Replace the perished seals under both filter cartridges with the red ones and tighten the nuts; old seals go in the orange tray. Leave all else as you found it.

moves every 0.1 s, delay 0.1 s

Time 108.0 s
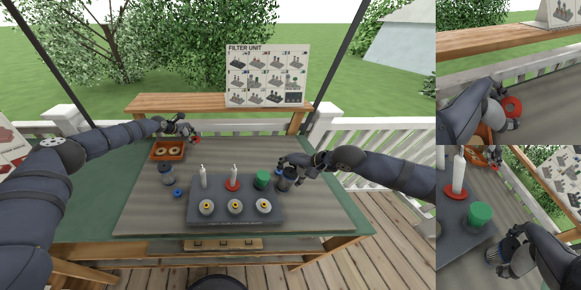C542 R570618339500600500455500589068t515506624i524588625m506589625r490540566l479539559e634556259 L468621401554584498495500400034t515489624i515423626m506456565r490460558l478459553e405562312 E503542

R500500500 L514468448
L514469446m500499499r500499499l500500499
L514470445e478475479
L514470444
L515471444m500499499r499499499
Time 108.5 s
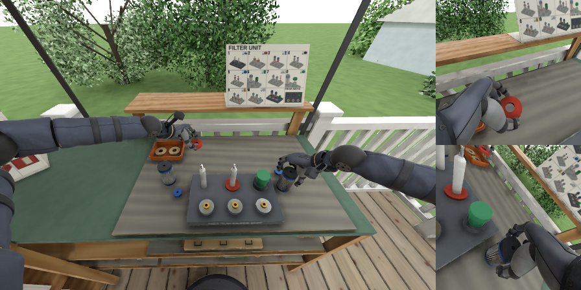C542 R569618339499600500455500589068t515506624i524588625m506589625r490540566l479539559e634556259 L475604373555584498496500400035t515489624i515423626m506455563r490458557l478459551e389543301 E503542

L515473444
L515474444e487490484
L514478447e492490488
L513483452e493493491
L509494465e497498496
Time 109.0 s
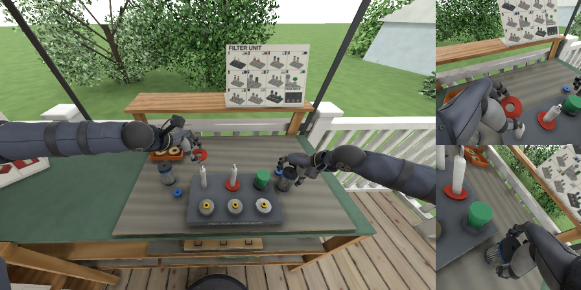C542 R569618339499600500455500589068t515506624i524588625m506589625r490540566l479539559e634556259 L483591343555584498495500400035t515489624i515423626m506455562r490457556l478459551e380538291 E503542

L505503480
L503506492
hold
L501500500500501500500
R500500500
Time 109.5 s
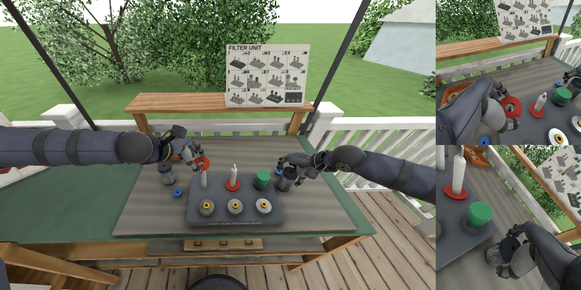C542 R569619339500600500455500589068t515506624i524588625m506589625r490540566l479539559e634556259 L485591334555584497495500400035t515489624i515423626m506455562r490457556l478459551e380539290 E503542

hold
hold
L500506502
L500513504
L501518503t502487499i501512498
L500520501
